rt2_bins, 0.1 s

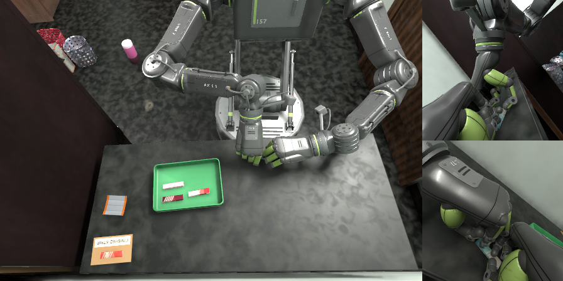R 526 -62 775, 1 2 -100, 100 1 1, 0, tips 18 35 105, 19 53 105, 7 44 68, -10 42 59, -22 40 54. L 537 -34 793, 10 -60 -79, -13 78 -61, 0, tips 21 -44 80, 18 -42 122, 6 -43 74, -10 -40 67, -22 -39 60. Base. Camera 843 -110 1512, -44 -11 -89, -7 99 -9

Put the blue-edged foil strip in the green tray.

0 128 128 128 128 128 128 220 128 128 128 128 130 128 128 128 128 128 128 128 128 128 128 128 128 128 128 128 128 255 128 128 128 128 128 128 128 128 128 128 128 128 128 128 128 128 128 128
